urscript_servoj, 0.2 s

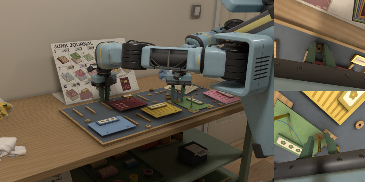R joints 127 -6 -110 81 101 -71 122, 459 95 36, 1 0 -100, 62 78 0, 32. L joints 117 36 -102 51 -83 78 -158, 656 375 26, 1 0 -100, 12 -99 0, 18. Torso joints 376. Base. Camera -486 1040 514, 76 -57 -32, -59 -81 3
servoj([2.2112, -0.0983, -1.9213, 1.4195, 1.7576, -1.2368, 2.1325]) # right
rq_move(182) # right
servoj([2.0473, 0.6286, -1.7825, 0.8961, -1.4445, 1.3670, -2.7624]) # left
rq_move(213) # left
set_torso([0.376])
set_base([0.000, 0.000, 0.0000])

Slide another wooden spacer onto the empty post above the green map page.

servoj([2.2474, -0.0860, -1.8839, 1.4339, 1.7829, -1.2764, 2.1311]) # right
servoj([2.0564, 0.6327, -1.7813, 0.9047, -1.4448, 1.3755, -2.7582]) # left
rq_move(255) # left
